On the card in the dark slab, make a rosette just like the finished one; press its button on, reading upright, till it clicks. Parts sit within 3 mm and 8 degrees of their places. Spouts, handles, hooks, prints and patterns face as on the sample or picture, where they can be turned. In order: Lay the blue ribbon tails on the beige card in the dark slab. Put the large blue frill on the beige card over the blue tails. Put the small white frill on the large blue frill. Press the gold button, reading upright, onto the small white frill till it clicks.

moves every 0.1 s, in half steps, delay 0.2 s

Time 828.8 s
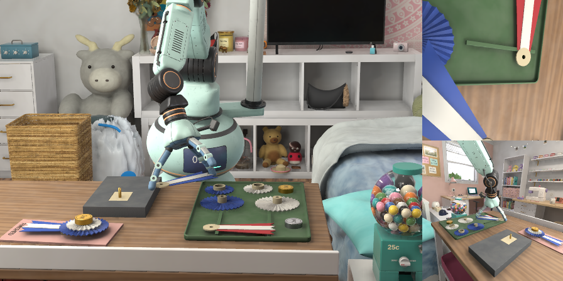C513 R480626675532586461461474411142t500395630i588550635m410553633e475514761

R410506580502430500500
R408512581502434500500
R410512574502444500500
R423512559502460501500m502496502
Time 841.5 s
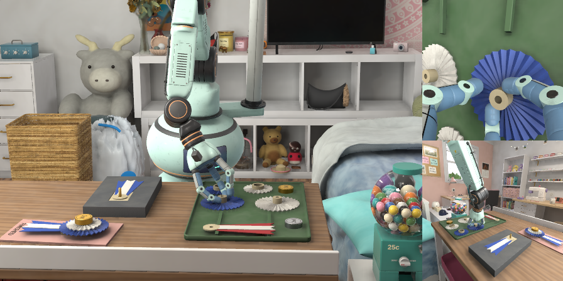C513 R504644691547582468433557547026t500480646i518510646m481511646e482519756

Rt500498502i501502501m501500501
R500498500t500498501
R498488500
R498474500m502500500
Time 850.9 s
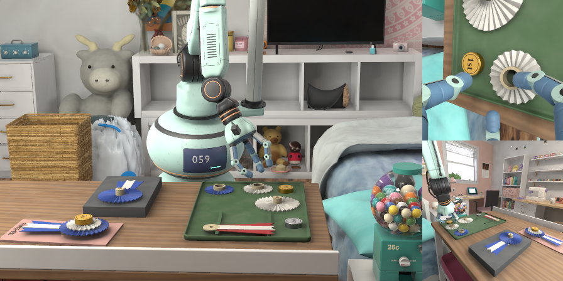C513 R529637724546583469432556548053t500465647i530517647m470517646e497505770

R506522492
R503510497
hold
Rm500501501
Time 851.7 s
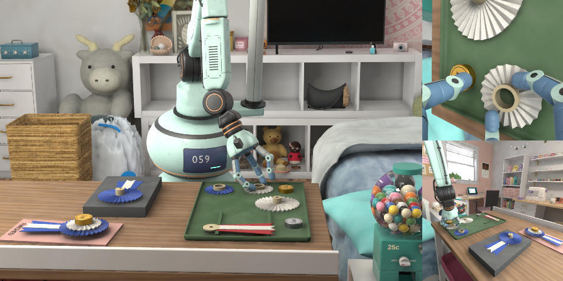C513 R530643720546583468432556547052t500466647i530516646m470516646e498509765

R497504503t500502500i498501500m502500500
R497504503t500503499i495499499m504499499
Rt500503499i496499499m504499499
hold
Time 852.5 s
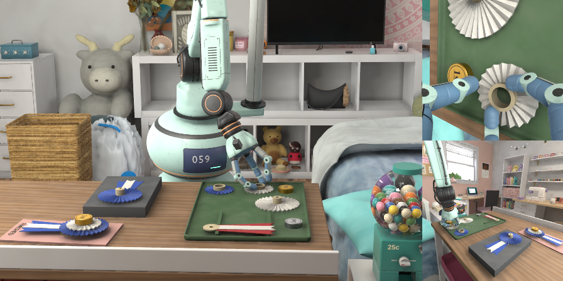C513 R529643720546583469432556548037t500474646i523512646m476513646e498509766

R480436494500502500500
R458430485500508500500
R433432478500512500500
R411456469500518500500
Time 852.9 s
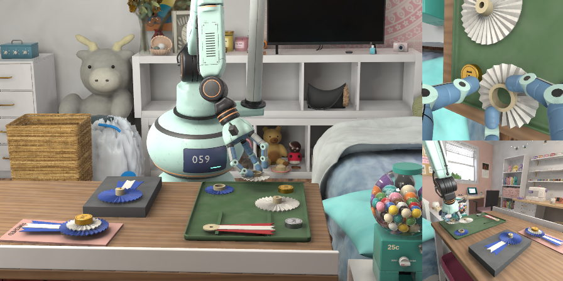C513 R524630719545583467433556549036t500474646i523512646m476513646e494500775

R398482466500522500500
R393496463500524500500
R391500464500524500500t500499501i501502501m501501501
R391502464500524500500
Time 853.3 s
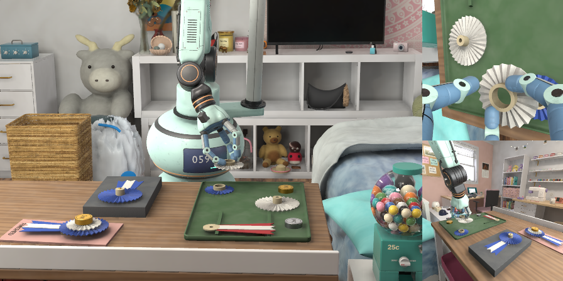C513 R506624713541583461440556557036t500474646i523512646m476513646e488497779

R389502464500524500500
R391504464500524502500i500501500
R391506464500526502500
R396508467500524502500
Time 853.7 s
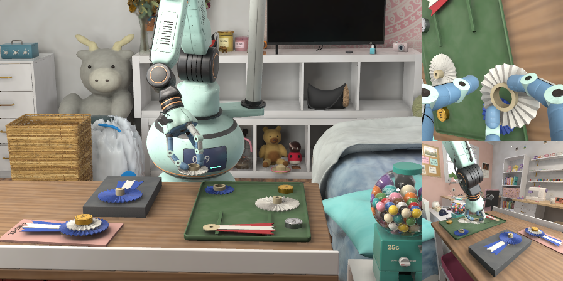C513 R481625705534583455452556567039t500473647i524514647m476514647e479500776

R403510469500520502500i499500499
R420512473498514500500
R435512478498508500500
R455508484m501499500
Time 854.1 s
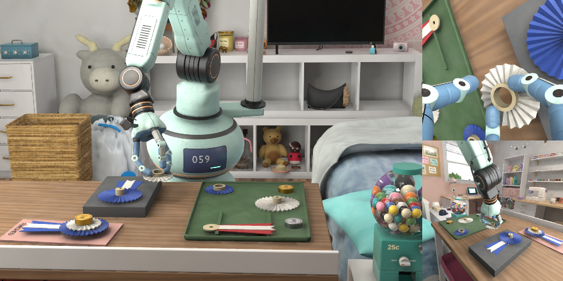C513 R457627697526583450464556575039t500473647i524514647m476514647e468505771

R473504490
R487502495i499499500m502499500
hold
R500500500i498499500
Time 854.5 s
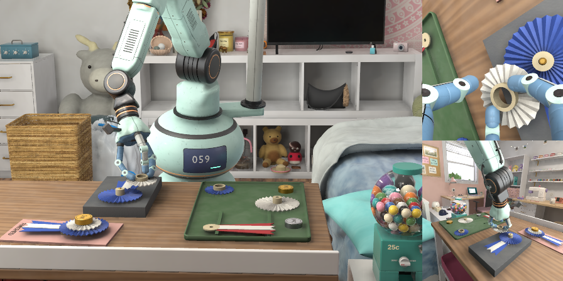C513 R450628694525583450465556575038t500473647i524514646m476513647e465508769

hold
R498500500
R483500496m501500499
R465502492498500499500
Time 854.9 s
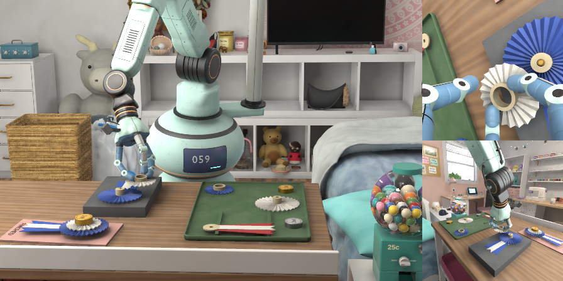C513 R450628694525583449465556575038t500473647i524513647m477513647e464508769

R452504487495502497500
R447504486493502497500
R456502488
R472504492498500499500
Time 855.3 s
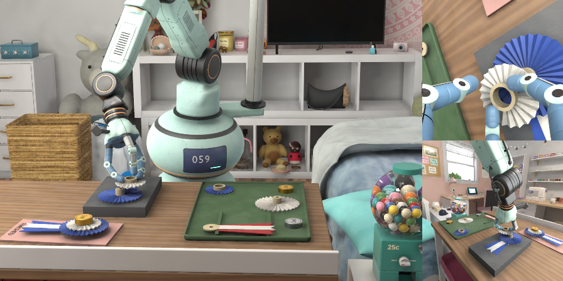C513 R440629692526581447466559573038t500473647i523513647m477513647e459512768

R487502497i498500499
hold
hold
R500500500m502501500
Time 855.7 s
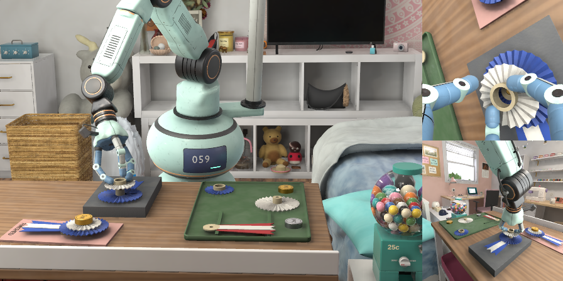C513 R436629691526580446466560573038t500473647i523513647m477513647e456514767

R500500498
R499502496
R500504498
R500506498m502499499
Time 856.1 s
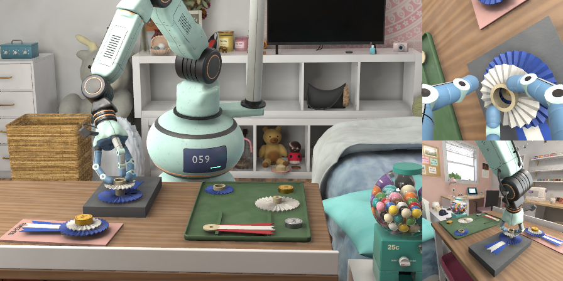C513 R436629690526580446466560573038t500473647i523513646m477514647e456514767

R500508500
R500508500i499500500
R500508500
R500508500
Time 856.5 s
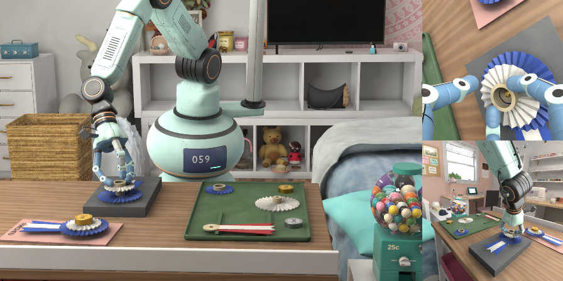C513 R436631690526580446466560573037t500473647i523513646m477514647e456514766

R500510500i499500500m501499500
R500512500
R500512500
R500508500
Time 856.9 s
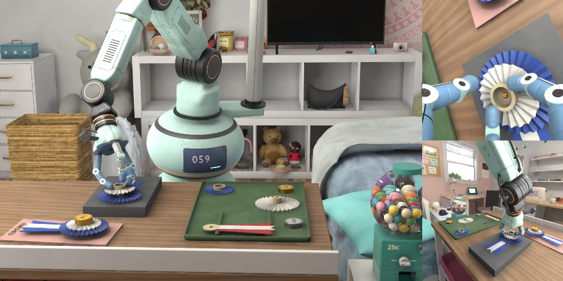C513 R436633690526580446466560573038t500473647i524513647m477513647e455516765

R500506500
R500504500
hold
hold
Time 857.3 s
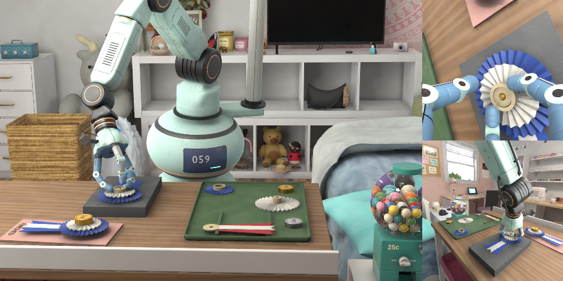C513 R436634690526580446466560573038t500473647i524513647m477513647e455517765

R501500498t500494500i503503500m496503500
R501500496t500493500i506505500m493504500
R501498498t500494500m493504500
R502496500i504502500m496502500
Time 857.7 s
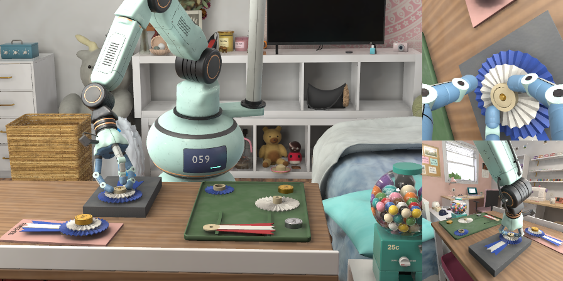C513 R436634690526580446466560573045t500469647i526516647m474515647e455517765

R500496500m499501500
Ri501499500
hold
hold
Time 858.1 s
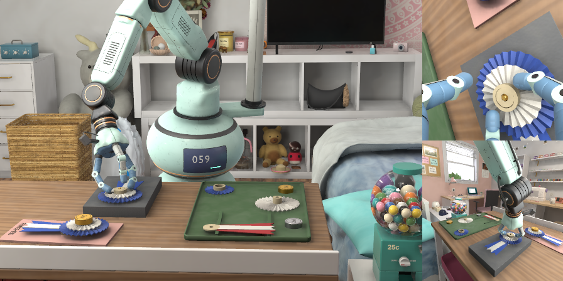C513 R437634690526580446466560573052t500466647i529518647m470517647e455517765

R509484502t500495500i504503500m496502500
R522466505
R544454512500496500500
R568452519500490500500t500498500i502501500
R592464524500476500500
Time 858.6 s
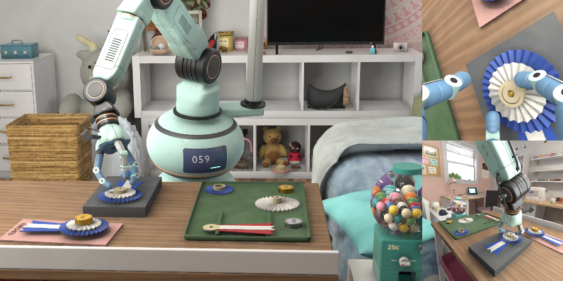C513 R440629690526580446466560572060t500462647i533519647m467519647e459511768

R609482528500460502500
R615496529502448501500
R615504529502442500500
R615510529500440500500
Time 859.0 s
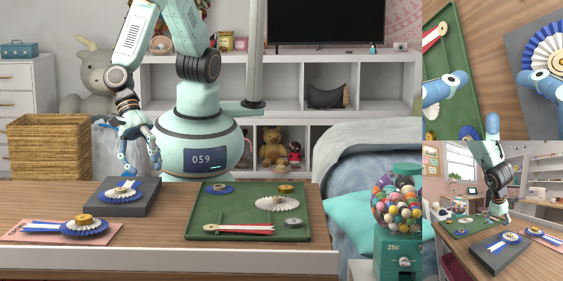C513 R458623695534580451454560565062t500461647i534520647m466519647e466506771

R615512529500440500500
R617510528500440502500
R618510530500440502500
R617510528502440500500
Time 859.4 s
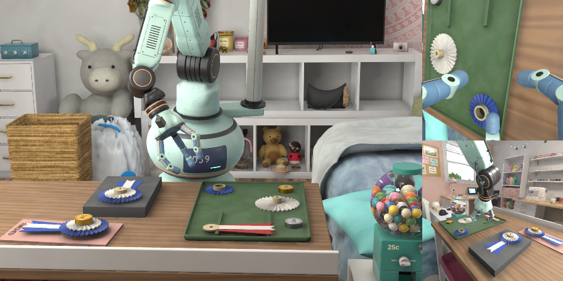C513 R484624702551581470429559539062t500461647i534520647m466519647e474506769

R617512528502440500500
R617512528500440502500
R617514528500442502500
R613518527502446500500
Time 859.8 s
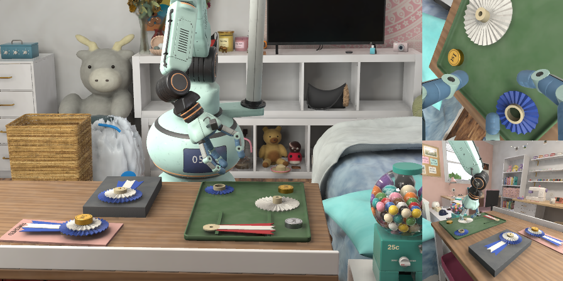C513 R513627710557582499418557499062t500461647i534520647m466519647e487509764

R607522527500454500500
R589524522500470500500
R572522518500482500500
R548516513
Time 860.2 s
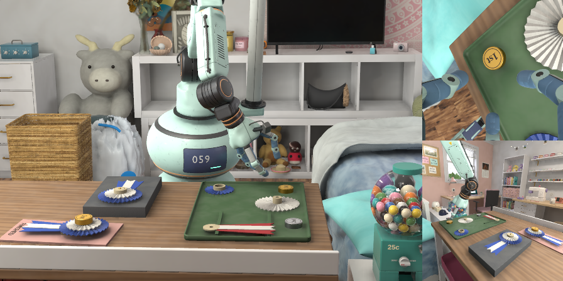C513 R535631716552583519422556471062t500461647i534520647m466519647e497514761

R531512509
R513504503
R504500501
hold
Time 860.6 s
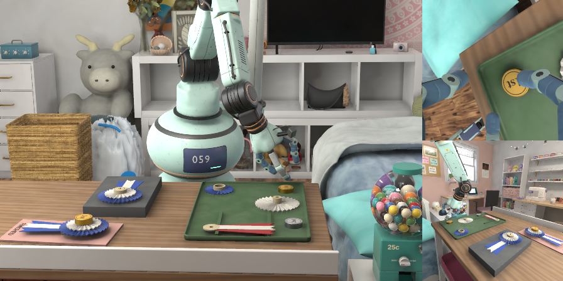C513 R547634719550583523425556465062t500461647i534520647m466519647e503517759

hold
R501514496
R504528491502498500500
R506536490
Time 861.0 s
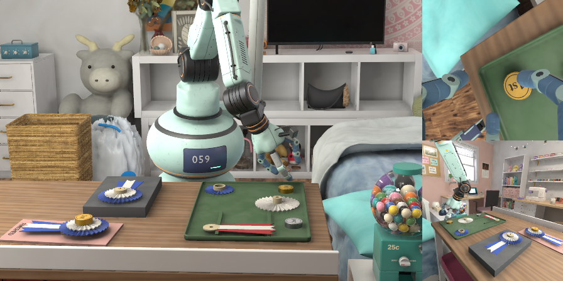C513 R548635719551583523425556465062t500461647i534520647m466519647e503517759

R507536494
R508530500
R507520503
R504510501
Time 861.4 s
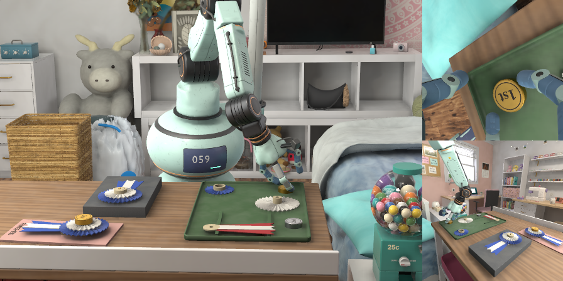C513 R549642718551583525425556465062t500461647i534520647m466519647e505523755

hold
R500502500
hold
Rt500505500i496498500m505498500
hold
R498502499t500505500i496498500m505498500
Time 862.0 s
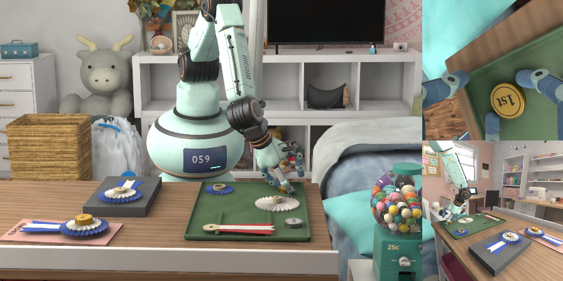C513 R550644718551583524425556465060t500462647i533518646m467519647e505524754

R496502499t500505500i496498500m504498500
R496502499t500503499i496499499m503498499
Rt500503499i496499499m504498499
Rt500503499i496499499m504498499
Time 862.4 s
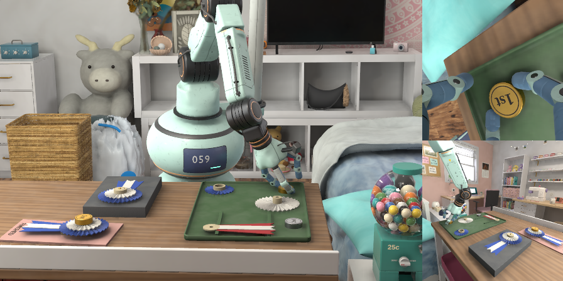C513 R549644718551583524425556465049t500468647i529516646m472516647e505525754

Rt500502500
hold
hold
Rt500498501i499500501m500501501
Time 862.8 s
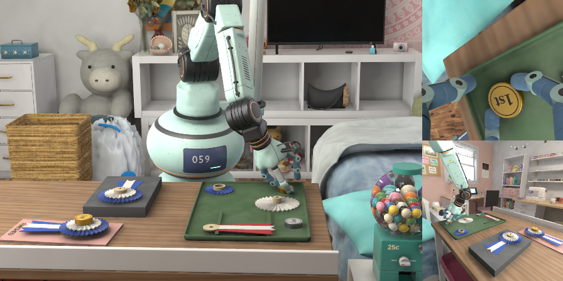C513 R549645718551583524425556465045t500471646i528516646m473515646e505525754

R500498500
R498486499
R493470497i498500500
R485446495500498500500m502500499
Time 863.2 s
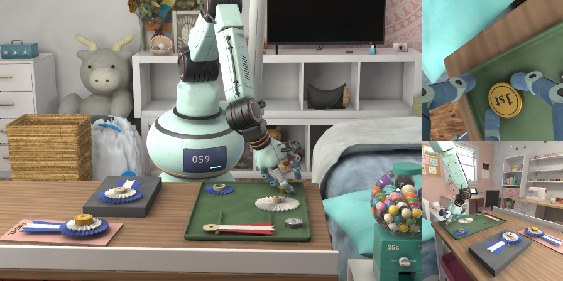C513 R549643718551583524425556465048t500469647i528516647m472516647e505524754

R474430494500494500500
R447430486500480500500i498500500
R421440477500466500500
R401464472500452500500m503500500
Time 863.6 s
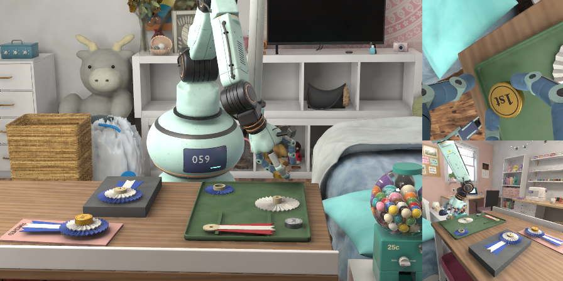C513 R544632717550583526427556462047t500469647i528516647m472516647e502518758

R391488472500442500500i497499499m503500499
R386500469502438500500
R386502469502436500500
R384504469500436500500i497499499
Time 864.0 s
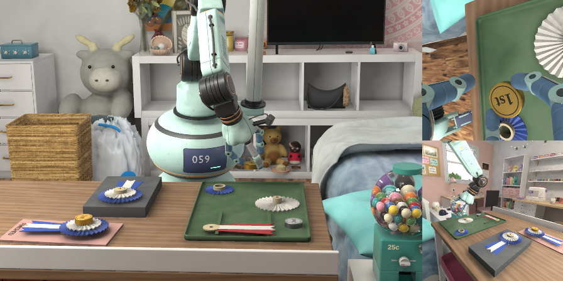C513 R519625710535583544450556434047t500469647i528516647m473516647e494523753

R386504469500438502500
R386504469500438502500
R386504469500438500500m503500500
R386506469500436500500
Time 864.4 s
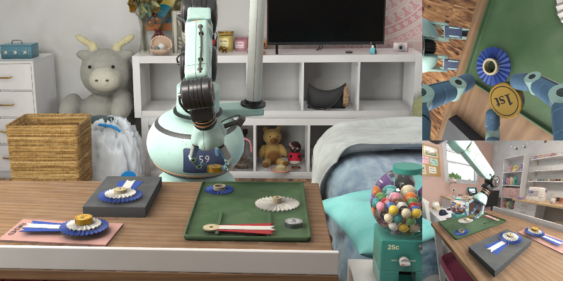C513 R493625704511583555485556418047t500469647i527515647m472516646e488534746

R386510469500436502500i497500499m504499500
R390512470500442502500
R399514470500452502500m504499499
R414514475498466500500
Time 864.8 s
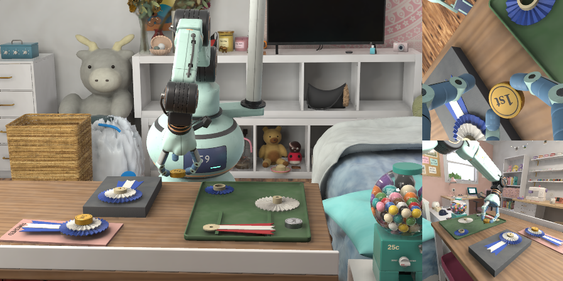C513 R467626697486583554522556420047t500469647i527515647m473516647e483542743

R432512481498480500500
R454510486500490502500i496499499
R469508491m504499499
R487504497500498500500
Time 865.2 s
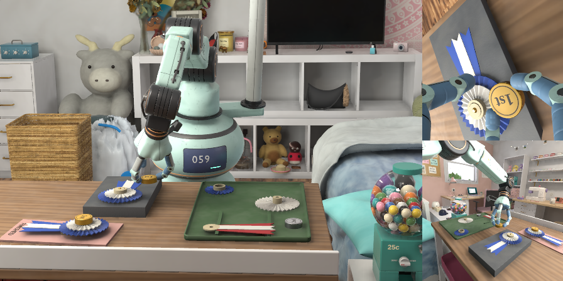C513 R451628693477583551535556425047t500469647i528516647m473516647e478547741

hold
R500500500
hold
Ri495499499
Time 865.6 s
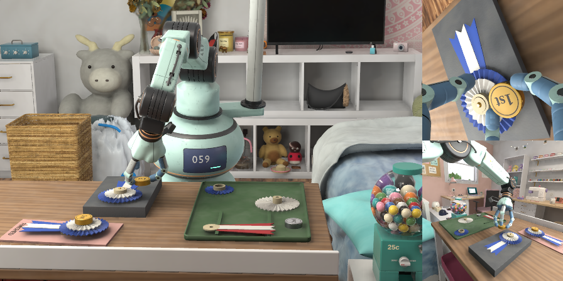C513 R450629692476583551536556425047t500469647i527516647m473516647e477548741

hold
R492502502m504499498
R474502502
R454504505500498500500i495500499
R440508506500496500500
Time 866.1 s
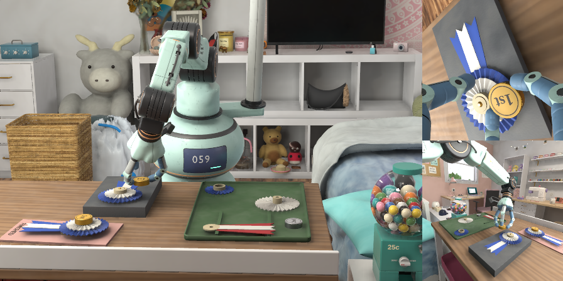C513 R447629692476583551536556425046t500469647i527515647m473515646e476549741

R444508507
R460506505500498500500
R476504502
Rm505500500
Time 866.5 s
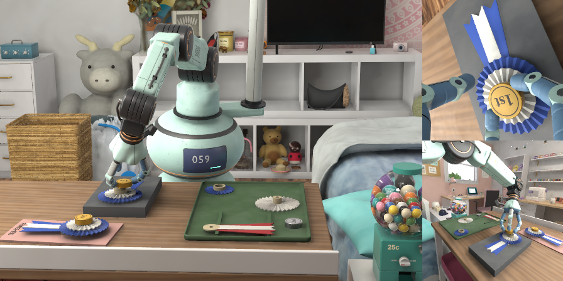C513 R437630693475583550537556426046t500469647i527516647m473515646e471550741

R498500500
hold
Rm505499499
Ri495499499
